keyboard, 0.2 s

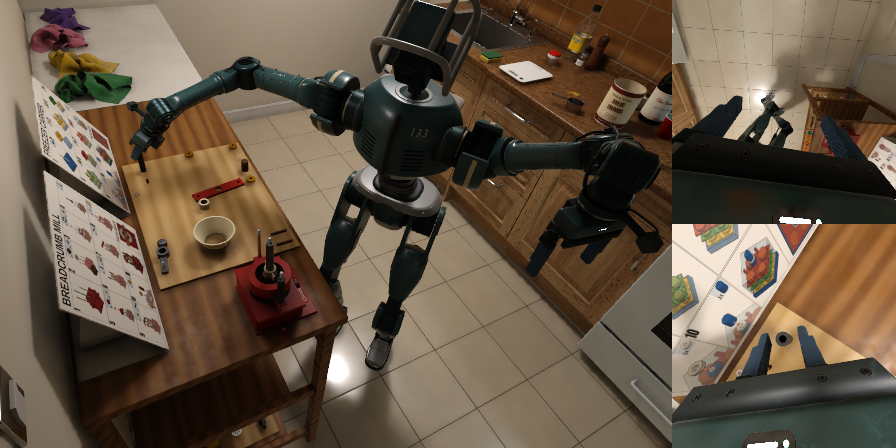R -537 903 1162, -50 85 16, 30 0 96, 38. L 454 556 503, 0 100 0, -95 0 -32, 110. Base. Camera 989, 7 71 71, 99 -10 0

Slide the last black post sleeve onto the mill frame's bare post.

R> x38
